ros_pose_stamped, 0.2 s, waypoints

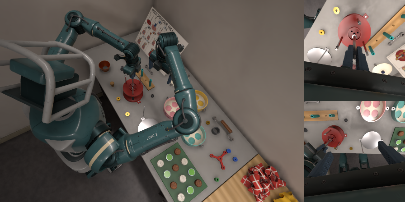R 451 -116 382, 0 0 -100, 0 -100 0, 110. L 420 44 225, 1 0 -100, 96 26 1, 8. Base. Camera 54 -354 1020, 37 23 -90, 68 -73 9
right_pose: {position: {x: 0.4512, y: -0.1164, z: 0.3816}, orientation: {x: -1.000, y: 0.001, z: 0.000, w: 0.001}}
right_gripper: {position: 0.1100}
left_pose: {position: {x: 0.4202, y: 0.0445, z: 0.2246}, orientation: {x: 0.607, y: 0.794, z: 0.003, w: 0.003}}
left_gripper: {position: 0.0083}
base: {forward: 0.0000, left: 0.0000, turn_left: 0.000}

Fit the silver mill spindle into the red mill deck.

right_pose: {position: {x: 0.4513, y: -0.1160, z: 0.3811}, orientation: {x: -1.000, y: 0.001, z: 0.000, w: 0.001}}
left_pose: {position: {x: 0.4276, y: 0.0566, z: 0.2084}, orientation: {x: 0.606, y: 0.793, z: -0.063, w: 0.013}}
left_gripper: {position: 0.0001}
base: {forward: 0.0001, left: -0.0001, turn_left: 0.001}
